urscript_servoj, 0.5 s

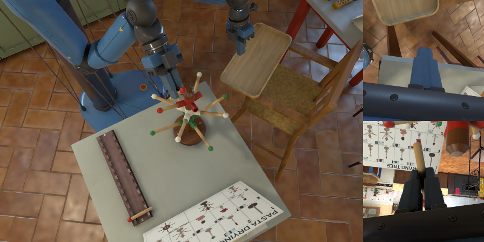R joints -10 5 138 -38 -106 13, 484 -278 1177, 53 -50 -68, 51 83 -22, 10. L joints -14 25 80 6 -89 -111, 626 57 978, 25 -16 -95, 77 -56 30, 0. Torso joints 792. Base. Camera 620 -616 1859, -13 35 -93, 96 29 -3
servoj([-0.1713, 0.0889, 2.4060, -0.6546, -1.8573, 0.2241]) # right
rq_move(227) # right
servoj([-0.2438, 0.4434, 1.3887, 0.0998, -1.5456, -1.9397]) # left
rq_move(255) # left
set_torso([0.792])
set_base([0.000, 0.000, 0.0000])

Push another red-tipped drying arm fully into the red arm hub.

servoj([-0.4636, 0.1239, 2.2600, -0.9143, -1.8760, 0.0530]) # right
rq_move(231) # right
servoj([-0.2435, 0.4441, 1.3870, 0.1004, -1.5446, -1.9401]) # left
set_base([0.000, 0.000, -0.0001])
